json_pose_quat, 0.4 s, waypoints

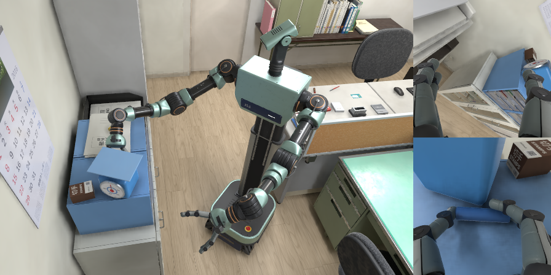R 761 -399 269, 66 49 -57, 65 -75 10, 63, tips 0 -47 145, 12 19 144, -12 48 146. L 834 96 326, 60 -61 -53, -21 -75 63, 126, tips 0 75 145, 12 -74 147, -12 -74 147. Camera 1301 399 1390, -60 -36 -71, -56 83 6
{"right": {"position": [0.761, -0.399, 0.269], "rotation": [0.119, -0.823, -0.330, -0.446], "gripper": 0.063, "thumb": [0.000, -0.047, 0.145], "index": [0.012, 0.019, 0.144], "middle": [-0.012, 0.048, 0.146]}, "left": {"position": [0.834, 0.096, 0.326], "rotation": [0.353, 0.874, 0.017, 0.334], "gripper": 0.126, "thumb": [0.000, 0.075, 0.145], "index": [0.012, -0.074, 0.147], "middle": [-0.012, -0.074, 0.147]}}

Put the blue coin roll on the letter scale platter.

{"right": {"position": [0.723, -0.408, 0.415], "rotation": [0.041, -0.867, -0.187, -0.460], "gripper": 0.048, "thumb": [0.000, -0.024, 0.142], "index": [0.012, 0.018, 0.143], "middle": [-0.012, 0.015, 0.141]}, "left": {"position": [0.834, 0.096, 0.327]}}
